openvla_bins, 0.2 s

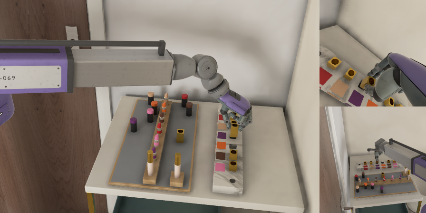R 234 57 1234, 0 83 55, 99 9 -14, 17, tips 15 30 122, 23 62 123, 6 62 123, -8 28 65, -17 31 56. Base. Camera 1619, 0 -83 -55

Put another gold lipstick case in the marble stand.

129 129 130 128 130 129 6 128 128 128 128 128 128 128 128 128 128 128 128 128 128 128 128 128 128
